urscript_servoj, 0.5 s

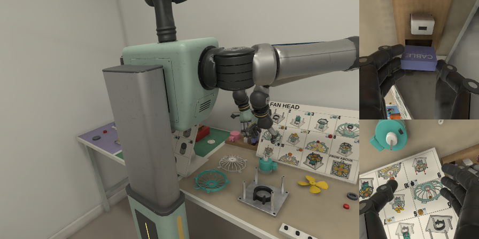R joints 92 46 -115 134 -67 -37 98, 434 -183 155, 38 4 -92, 22 97 14, 71, tips 0 -45 145, 23 43 146, 0 44 147, -23 43 146. L joints 84 8 -111 76 -50 -1 -20, 575 -63 89, 12 -27 -96, 99 4 11, 54, tips 0 36 145, 23 -31 146, 0 -36 147, -23 -31 147. Torso joints 829. Base. Camera -481 -543 655, 66 65 -37, 66 -74 -12
servoj([1.6084, 0.7950, -2.0074, 2.3428, -1.1650, -0.6516, 1.7121]) # right
rq_move(112) # right
set_thumb([0.000, -0.045, 0.145]) # right
set_index([0.023, 0.043, 0.146]) # right
set_middle([0.000, 0.044, 0.147]) # right
set_ring([-0.023, 0.043, 0.146]) # right
servoj([1.4682, 0.1418, -1.9396, 1.3313, -0.8710, -0.0251, -0.3509]) # left
rq_move(145) # left
set_thumb([0.000, 0.036, 0.145]) # left
set_index([0.023, -0.031, 0.146]) # left
set_middle([0.000, -0.036, 0.147]) # left
set_ring([-0.023, -0.031, 0.147]) # left
set_torso([0.829])
set_base([0.000, 0.000, 0.0000])

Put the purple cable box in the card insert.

servoj([1.6083, 0.7959, -2.0072, 2.3421, -1.1638, -0.6512, 1.7101]) # right
set_thumb([0.000, -0.046, 0.145]) # right
servoj([1.4537, 0.1545, -1.9437, 1.3408, -0.8463, -0.0464, -0.3565]) # left
rq_move(175) # left
set_thumb([0.000, 0.032, 0.144]) # left
set_middle([0.000, -0.030, 0.146]) # left
set_ring([-0.023, -0.030, 0.146]) # left
